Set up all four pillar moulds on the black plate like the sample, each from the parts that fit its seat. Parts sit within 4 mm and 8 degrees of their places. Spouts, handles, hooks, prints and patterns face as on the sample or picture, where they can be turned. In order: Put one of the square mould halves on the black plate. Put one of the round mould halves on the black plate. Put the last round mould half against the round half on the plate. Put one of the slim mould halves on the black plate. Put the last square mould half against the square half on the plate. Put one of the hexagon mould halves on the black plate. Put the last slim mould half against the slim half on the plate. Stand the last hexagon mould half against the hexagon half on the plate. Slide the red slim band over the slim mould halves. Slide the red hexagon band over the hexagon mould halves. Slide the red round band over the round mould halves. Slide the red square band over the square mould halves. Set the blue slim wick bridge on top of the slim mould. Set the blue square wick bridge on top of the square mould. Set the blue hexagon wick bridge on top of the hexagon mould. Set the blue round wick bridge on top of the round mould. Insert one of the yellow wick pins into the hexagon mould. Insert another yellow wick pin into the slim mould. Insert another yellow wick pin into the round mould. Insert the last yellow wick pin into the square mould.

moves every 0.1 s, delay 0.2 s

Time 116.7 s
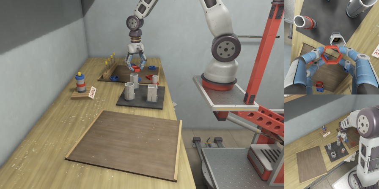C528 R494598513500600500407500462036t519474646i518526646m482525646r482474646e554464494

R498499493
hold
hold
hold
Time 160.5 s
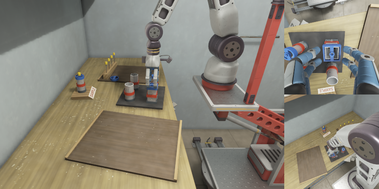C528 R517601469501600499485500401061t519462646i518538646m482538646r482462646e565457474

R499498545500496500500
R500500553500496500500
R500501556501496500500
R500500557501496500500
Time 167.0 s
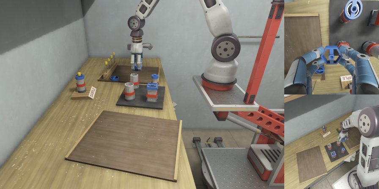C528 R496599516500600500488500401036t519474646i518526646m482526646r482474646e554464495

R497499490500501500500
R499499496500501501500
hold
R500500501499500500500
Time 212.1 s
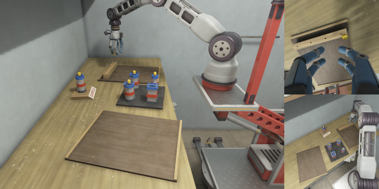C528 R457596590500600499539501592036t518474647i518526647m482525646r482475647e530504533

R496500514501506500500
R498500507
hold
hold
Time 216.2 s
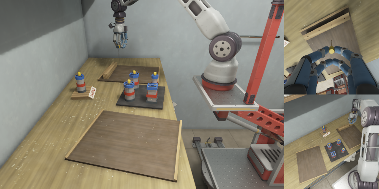C528 R469581570500600500549500587010t518488647i518513647m482508644r482496644e541482520

R527490447
R527491447
R527491447
R527490447
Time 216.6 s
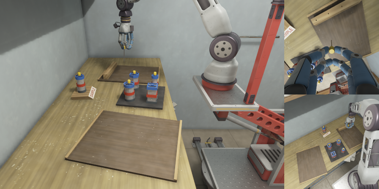C528 R480577549500600500549500587010t518488647i518513647m482508644r482496644e552468507

R526490448
R526490448
R526491448
R527491447
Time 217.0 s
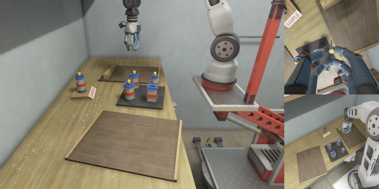C528 R491574527500600500549500587010t518488647i518513647m482508644r482496644e564459495

R527495447
R527500447
R526504447
R527505447
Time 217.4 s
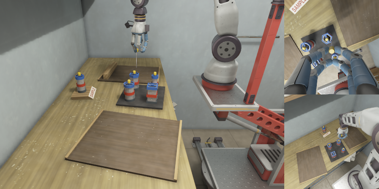C528 R502570506500600500549500587010t518488647i518513647m482508644r482496644e577454485

R527505447
R526505449
R523505454
R519504462
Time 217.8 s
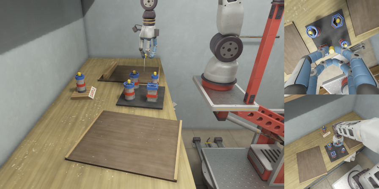C528 R513572484500600500549500587010t518488647i518513647m482508644r482496644e588451479

R513503474
R508501484
R504501492
R501500497
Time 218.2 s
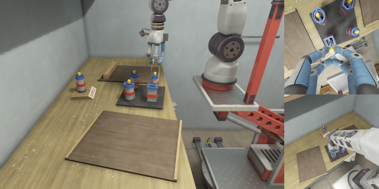C528 R521574469500600500549500587010t518488647i518513647m482508644r482496644e594451476

hold
hold
hold
hold
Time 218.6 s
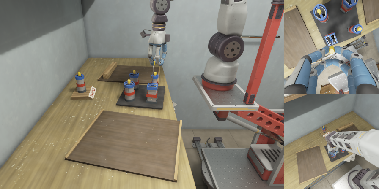C528 R522574467500600500549500587010t518488647i518513647m482508644r482496644e594451476

hold
R499502500500500498500
R497505499499500497500
R497508499499500497500
R499509500500500498500
R500514500
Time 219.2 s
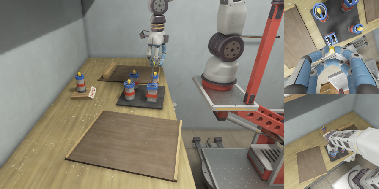C528 R521575466503600499549500587010t518488647i518513647m482508644r482496644e592451476

R500520500
R500527500
R500531500
R500534500
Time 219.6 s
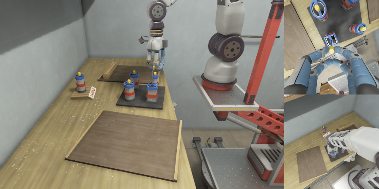C528 R521582466504600499549499587010t518488647i518513647m482508644r482496644e586452475

R500534500
R500528500
R500522500
R500514500
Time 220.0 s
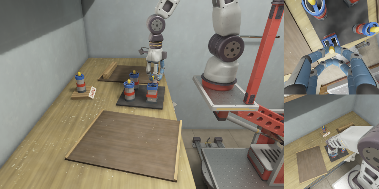C528 R521595466504600499549499587010t518488647i518513647m482508644r482496644e574454474

R499510500
R500504500
hold
hold
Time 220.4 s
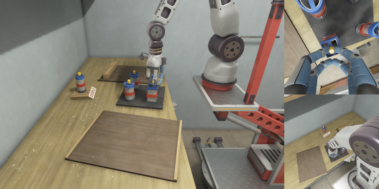C528 R521601466504600499550499587010t518488647i518513647m482508644r482496644e567457473

hold
Rt500509496i500487495m500494497r500506497
Rt500503499i500495499m500498499r500502499
R500499500t500499500i500501500m500501500r500499500
hold
R500498500t500499500m500501500r500499500
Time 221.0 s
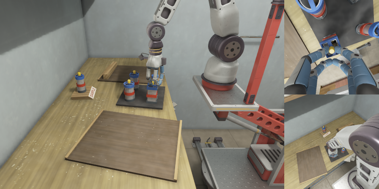C528 R521601466504600499550499587010t518488647i518514647m482508644r482495644e567457473

R500496500i500501500m500501500r500499500
R500491500t500497500i500503500m500503500r500497500
R500486500500500501500t500493499i500506499m500508501r500491501
R500475500500500502500t500491500i500508499m500512502r500486502
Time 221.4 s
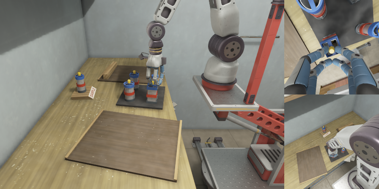C528 R521600466504600499550499587014t518486647i518515648m482509644r482494644e568456473

R500465500500500502500t500490500i500510499m500515502r500483502
R501461500501500502500t500490500i500511500m500515501r500484501
R501466500t500489500i500511500m500515501r500485501
R501475500500500501500t500490500i500510500m500512500r500488500
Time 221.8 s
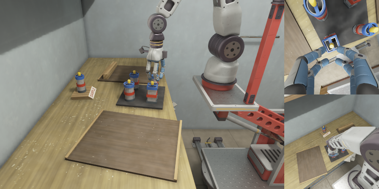C528 R521590466502600499550500587030t518477647i518523647m482520646r482482646e578453474

R499484500500500501500m500507500
R500492500r500495500
hold
hold
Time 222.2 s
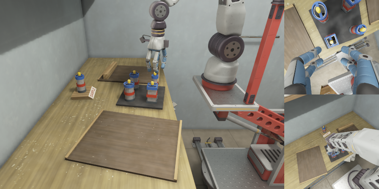C528 R521579467500600500550501587053t518465647i518534647m482535647r482467646e589451476

hold
hold
hold
hold
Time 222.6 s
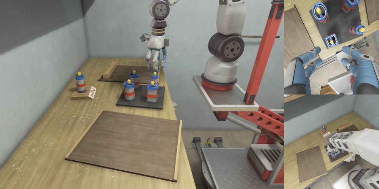C528 R521579466500600500549500587055t518464647i518536647m482535647r482465647e590451476

hold
hold
hold
hold
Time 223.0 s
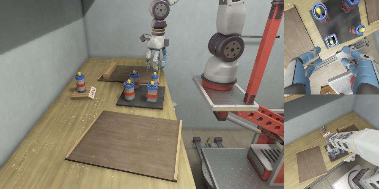C528 R521579466500600500549500587055t518464647i518536647m482535647r482465647e590451476

done
